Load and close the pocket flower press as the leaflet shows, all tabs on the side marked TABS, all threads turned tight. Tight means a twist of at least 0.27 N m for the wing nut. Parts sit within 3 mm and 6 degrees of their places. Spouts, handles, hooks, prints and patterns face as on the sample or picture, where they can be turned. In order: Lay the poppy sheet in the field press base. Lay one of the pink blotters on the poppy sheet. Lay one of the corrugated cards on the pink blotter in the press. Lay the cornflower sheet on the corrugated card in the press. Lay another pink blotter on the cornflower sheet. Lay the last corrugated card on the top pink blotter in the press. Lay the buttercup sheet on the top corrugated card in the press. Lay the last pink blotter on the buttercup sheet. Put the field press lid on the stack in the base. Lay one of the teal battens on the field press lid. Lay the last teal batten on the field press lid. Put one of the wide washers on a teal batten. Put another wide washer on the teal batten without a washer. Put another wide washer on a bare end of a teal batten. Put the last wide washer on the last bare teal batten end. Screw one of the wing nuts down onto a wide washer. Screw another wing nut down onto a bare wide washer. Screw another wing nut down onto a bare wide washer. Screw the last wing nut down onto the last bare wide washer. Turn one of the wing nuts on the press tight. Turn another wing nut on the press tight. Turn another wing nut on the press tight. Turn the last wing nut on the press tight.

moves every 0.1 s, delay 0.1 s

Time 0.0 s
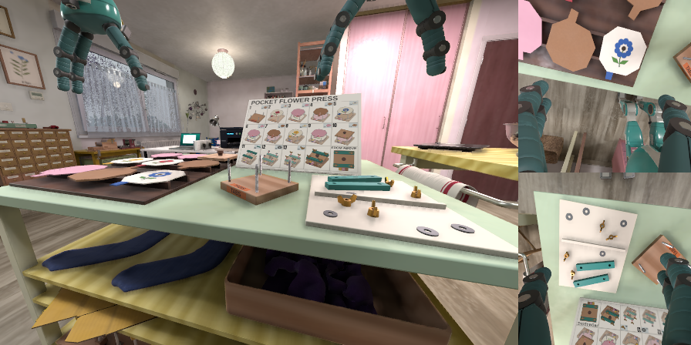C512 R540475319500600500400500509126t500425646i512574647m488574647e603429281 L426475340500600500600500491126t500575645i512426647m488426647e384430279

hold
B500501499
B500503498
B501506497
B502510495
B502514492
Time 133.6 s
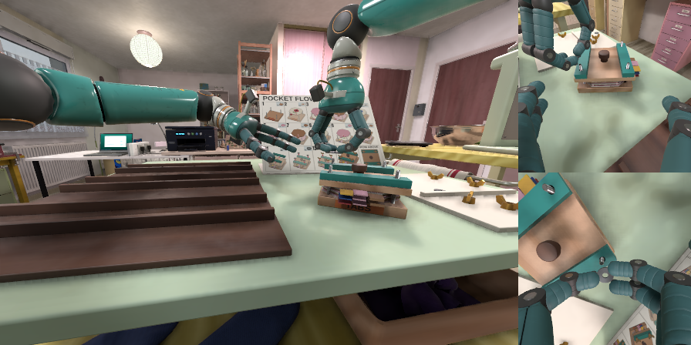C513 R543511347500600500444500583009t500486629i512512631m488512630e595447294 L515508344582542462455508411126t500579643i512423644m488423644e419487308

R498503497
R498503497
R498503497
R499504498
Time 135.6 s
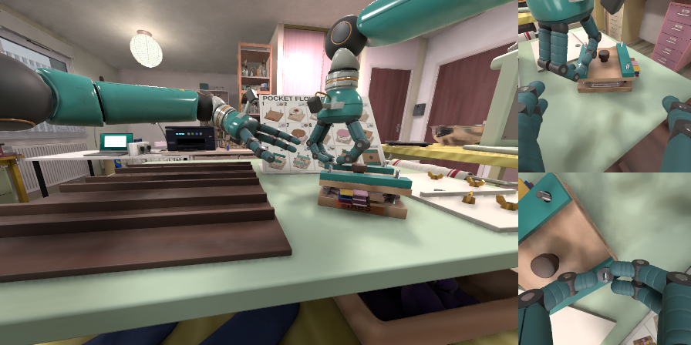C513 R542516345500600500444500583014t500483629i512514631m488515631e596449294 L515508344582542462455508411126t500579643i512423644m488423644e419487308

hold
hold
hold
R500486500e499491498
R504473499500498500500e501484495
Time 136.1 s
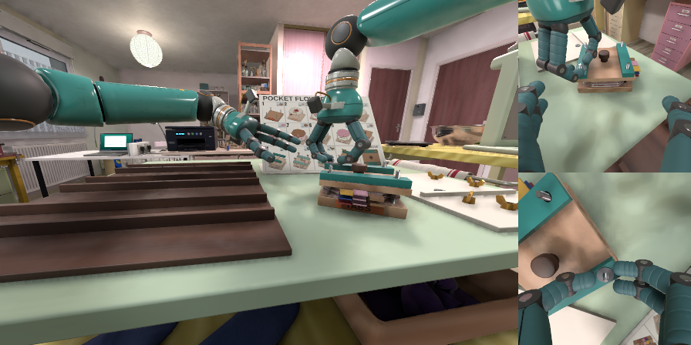C513 R542515345500600500444500583017t500482629i512517631m488516631e596449294 L515508344582542462455508411126t500579643i512423644m488423644e419487308

R521473496500490500500
R539483493500482500500
R550492491500478500500
R554498490500476500500
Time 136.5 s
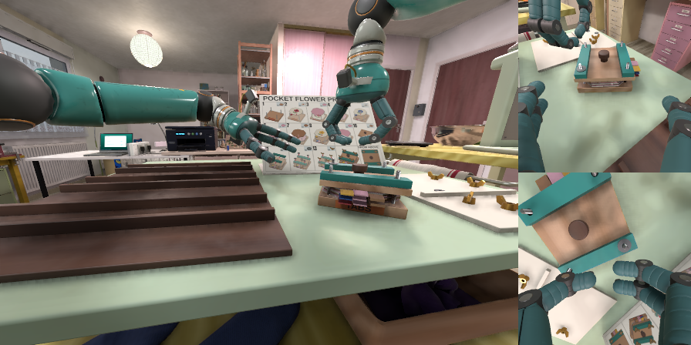C513 R552505336500600501431499572017t500482629i512517631m488516631e600444282 L513508339582542461453508412126t500579643i512423644m488423644e417487304

R554500490500475500500e533502472
R553501491499475500500e528501473
R553500491499475500500e524502475
R552503491500476500500e523504474
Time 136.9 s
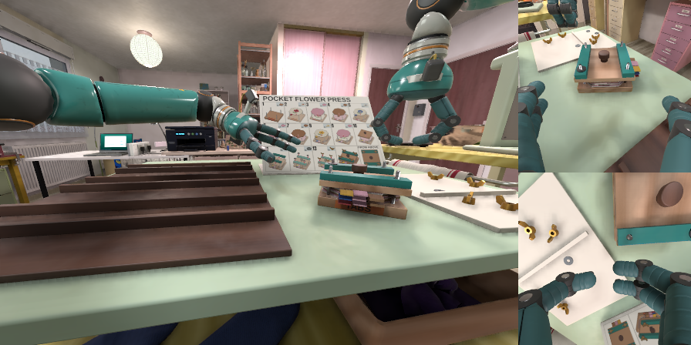C513 R576505332499600500409499541017t500482629i512517631m488516631e614445270 L513508339582542461453508412126t500579643i512423644m488423644e417487304

R542517492500480499500
R530531494500486499500
R515533497500492500500
R504527499
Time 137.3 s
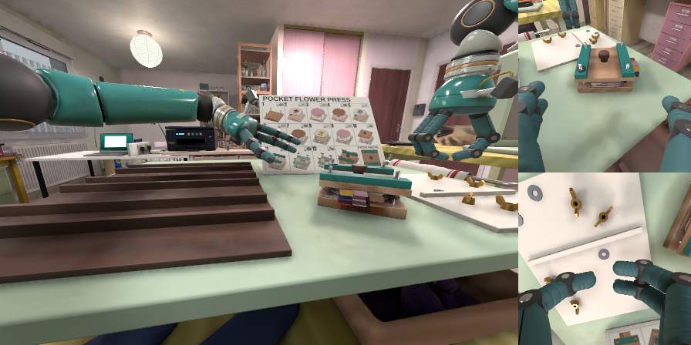C513 R593514328500600500401500516017t500482629i512517631m488516631e622449261 L513508339582542461453508412126t500579643i512423644m488423644e417487304

R499515500
R499505500
hold
R500500500
R500501500
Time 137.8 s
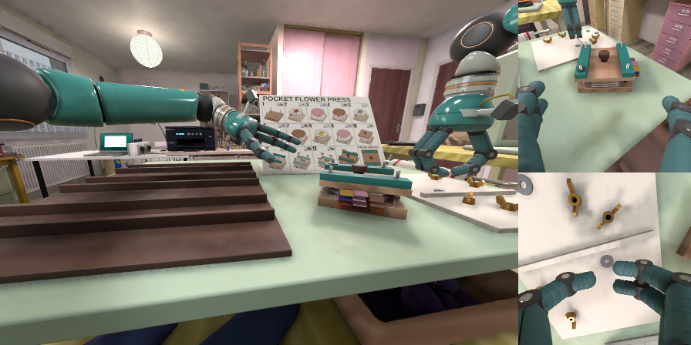C513 R593520328499600500401499515017t500482629i512517631m488516631e623452261 L513508339582542461453508412126t500579643i512423644m488423644e417487304

R499508500
R498515499499500499500
R498517499
R499515500
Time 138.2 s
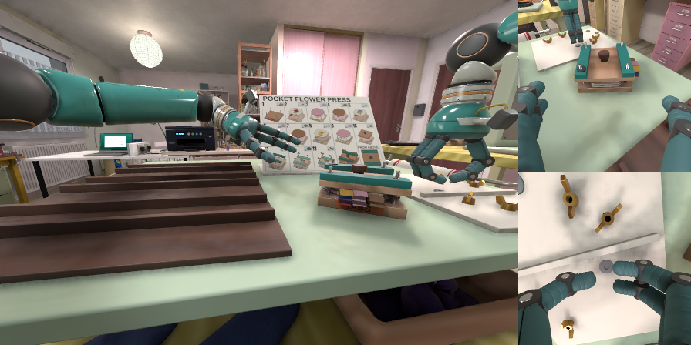C513 R592524328500600499401500515017t500482629i512517631m488516631e623453261 L513508339582542461453508412126t500579643i512423644m488423644e417487304

R500512500
R500508500e499499501
R500504500
hold
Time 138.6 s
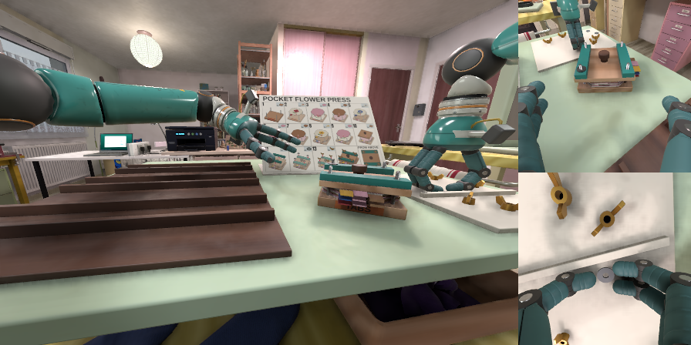C513 R592529328500600499401500515017t500482629i512516630m488516630e622455262 L513508339582542461453508412126t500579643i512423644m488423644e417487304

hold
Rm500501501
Rt500505501i500496501m500497501
Rm500496500
Rt500505500i500495500m500495500
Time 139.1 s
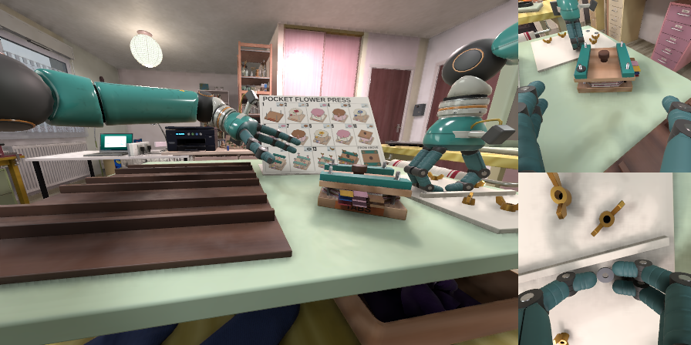C513 R592529328500600500401500515014t500484629i512515631m488515631e622454262 L513509339582542461453508412126t500579643i512423644m488423644e417487304

Rt500504500i500495500m500495500
R500501500t500499500i500499500m500500499
Rt500501499i500498499m500499499
Rt500502497i500498498
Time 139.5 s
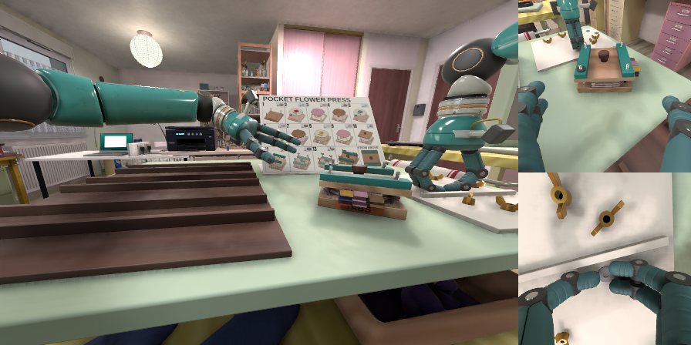C513 R592529328500600500401500515009t500486630i512512631m488512630e622454262 L513509339582542461453508412126t500579643i512423644m488423644e417487304

Rt500503498i500497498m500498499
Ri500497499
hold
hold
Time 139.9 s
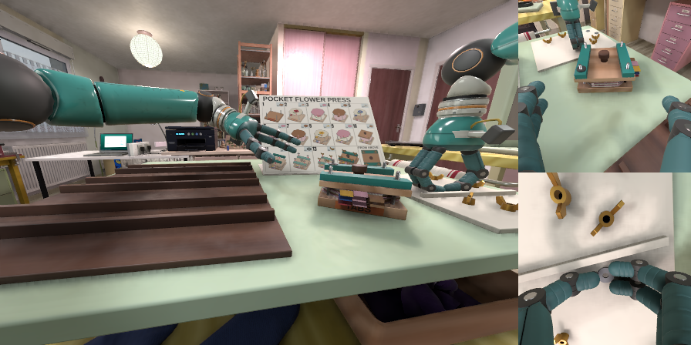C513 R592529328500600499401500515009t500486629i512512630m488512630e622454263 L513509339582542461453508412126t500579643i512423644m488423644e417487304

R501496500
R501491500
R500481500
R499471500
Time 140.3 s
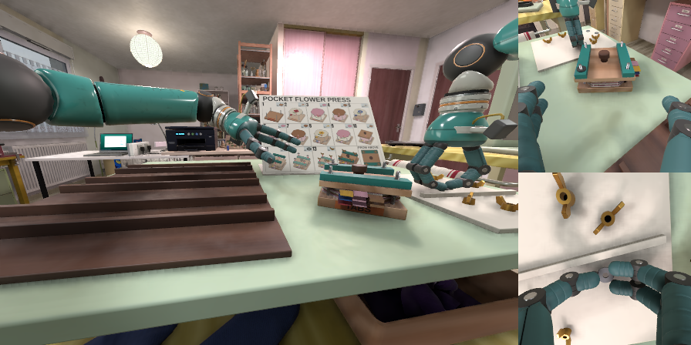C513 R592526328500600499401501515009t500486629i512512631m488512630e622454262 L513509339582542461453508412126t500579643i512423644m488423644e417487304

R498459500
R494454500
R476467498
R458485495e488490512
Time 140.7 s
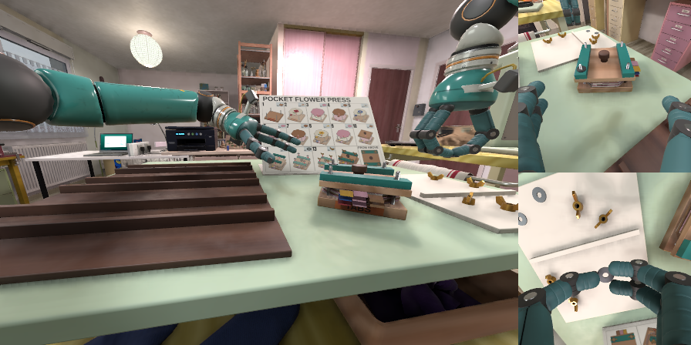C513 R590509328500600500401500515009t500486629i512512631m488512630e622449261 L513508339582542461453508412126t500579643i512423644m488423644e417487304

R449495494
R447498493
R448500493
R448500494
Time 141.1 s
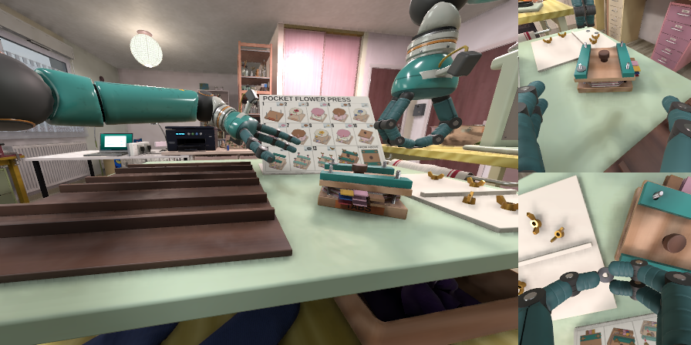C513 R567506325501600499401501515009t500486629i512512631m488512630e616446268 L513508339582542461453508412126t500579643i512423644m488423644e417487304

R447501494e475495522
R447501494e472494522
R448500493e470496522
R451501493e470497520
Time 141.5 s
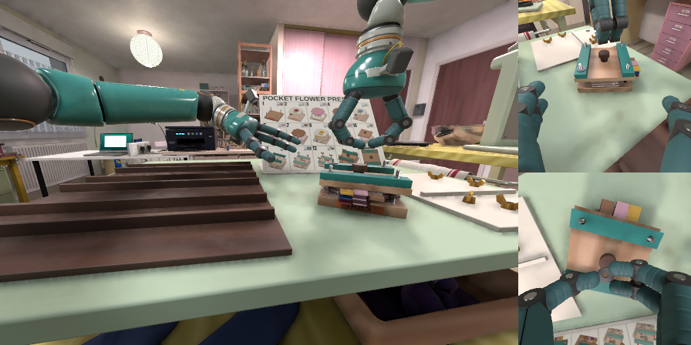C513 R546506329501600499401501513009t500486629i512512631m488512630e608444285 L515508344582542462455508411126t500579643i512423644m488423644e419487308

R463506495e477501515
R477511497
R490508499
hold
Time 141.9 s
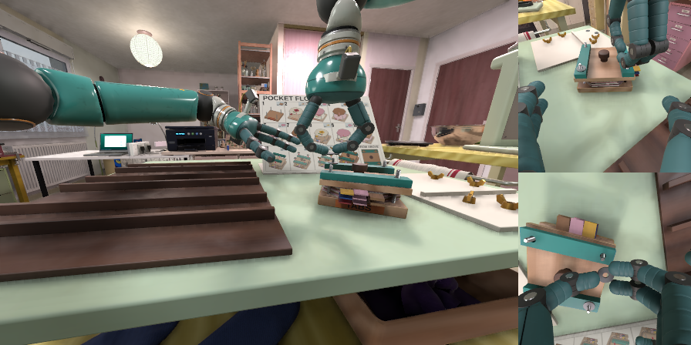C513 R532509327501600499401501513009t500486629i512512631m488512630e597444292 L515508344582542462455508411126t500579643i512423644m488423644e419487308

hold
hold
hold
R500501500
R501502498
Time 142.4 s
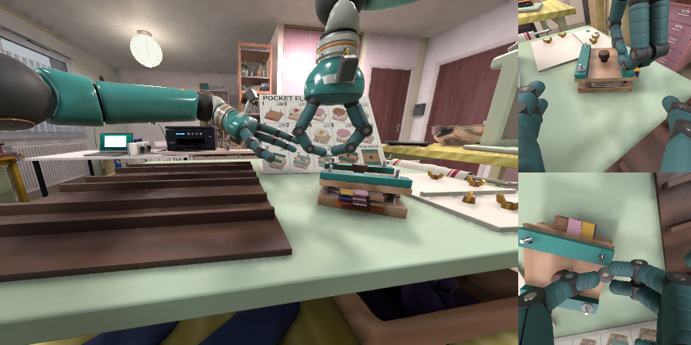C513 R531509327500600499401500513009t500486629i512512631m488512630e597445292 L515508344582542462455508411126t500579643i512423644m488423644e419487308

R501503496
R501503496
R501503497
R501503497
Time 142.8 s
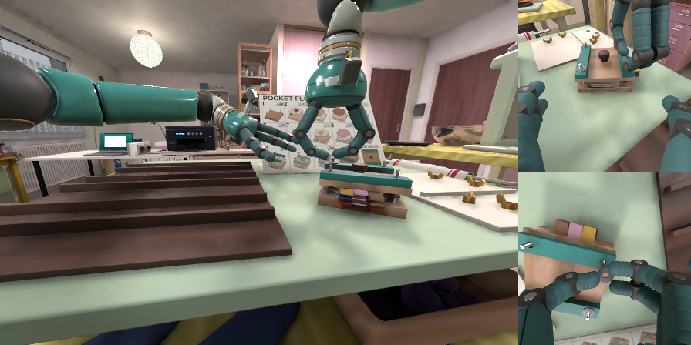C513 R532511326500600499401500513009t500486629i512512631m488512630e597445292 L515508344582542462455508411126t500579643i512423644m488423644e419487308

R501503496
R501503496
R501504498
R501505499
